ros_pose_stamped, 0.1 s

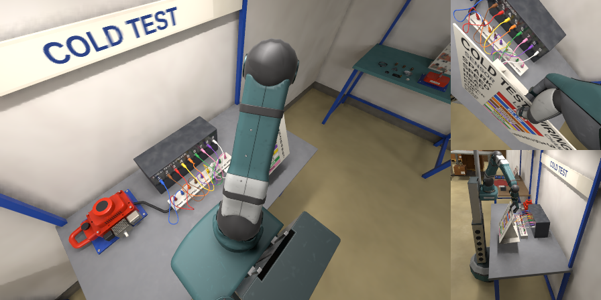R 265 -400 360, -60 -4 -80, 80 6 -60, 0, tips 15 39 124, 20 51 124, 5 51 125. Base. Head -46 54. Camera -9 120 992, 42 -42 -81, -71 -70 0
pose: {position: {x: 0.2651, y: -0.3996, z: 0.3600}, orientation: {x: -0.646, y: -0.694, z: 0.232, w: 0.217}}
gripper: {position: 0.0000}
thumb: {thumb_x: 0.0153, thumb_y: 0.0390, thumb_z: 0.1241}
index: {index_x: 0.0205, index_y: 0.0515, index_z: 0.1245}
middle: {middle_x: 0.0051, middle_y: 0.0509, middle_z: 0.1249}
base: {forward: 0.0000, left: 0.0000, turn_left: 0.000}
head: {pan: -0.795, tilt: 0.936}

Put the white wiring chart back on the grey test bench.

pose: {position: {x: 0.2446, y: -0.4076, z: 0.3209}, orientation: {x: -0.650, y: -0.690, z: 0.230, w: 0.219}}
thumb: {thumb_x: 0.0177, thumb_y: 0.0682, thumb_z: 0.1101}
index: {index_x: 0.0195, index_y: 0.0346, index_z: 0.1162}
middle: {middle_x: 0.0050, middle_y: 0.0401, middle_z: 0.1191}
base: {forward: 0.0002, left: 0.0000, turn_left: 0.000}
head: {pan: -0.794, tilt: 0.936}
